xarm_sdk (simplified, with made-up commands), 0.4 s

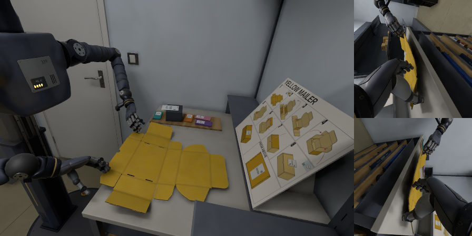R 383 -144 56, 71 2 -71, 4 100 7, 85, tips 15 -3 125, 21 97 125, 4 97 125, -12 97 122, -28 96 107. L 384 262 57, 71 -2 -71, -4 100 -7, 85, tips 15 3 124, 21 -96 126, 4 -97 125, -12 -97 122, -28 -97 106. Base. Camera 746 -518 564, -16 87 -47, 98 21 4
right.set_servo_cartesian([382.9, -143.8, 55.7, 174.4, 44.9, 174.0])
right.set_gripper_position(753)
right.move_thumb(14.9, -3.3, 124.5)
right.move_index(20.9, 96.6, 125.3)
right.move_middle(4.0, 97.0, 125.4)
right.move_ring(-12.4, 97.1, 121.7)
right.move_little(-27.7, 96.0, 106.6)
left.set_servo_cartesian([383.9, 261.6, 56.9, -174.7, 44.9, -174.2])
left.set_gripper_position(752)
left.move_thumb(15.0, 3.2, 124.2)
left.move_index(20.9, -96.5, 125.6)
left.move_middle(4.1, -96.9, 125.3)
left.move_ring(-12.4, -97.3, 121.6)
left.move_little(-27.5, -96.7, 106.2)
base.move(0.0, 0.0, 0.0)

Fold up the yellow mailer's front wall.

right.set_servo_cartesian([407.7, -130.6, 71.9, 176.9, 39.2, 176.0])
right.set_gripper_position(720)
right.move_thumb(15.0, -1.4, 124.7)
right.move_index(20.9, 95.3, 125.4)
right.move_middle(4.0, 96.1, 125.4)
right.move_ring(-12.4, 96.1, 121.7)
right.move_little(-27.7, 97.0, 106.6)
left.set_servo_cartesian([379.4, 245.0, 62.6, -169.6, 40.6, -163.9])
left.set_gripper_position(755)
left.move_thumb(15.2, 3.2, 124.3)
left.move_index(21.4, -96.4, 125.6)
left.move_middle(4.2, -96.7, 125.3)
left.move_ring(-12.3, -96.9, 121.6)
left.move_little(-27.7, -97.9, 106.1)
base.move(0.1, 0.0, 0.0)
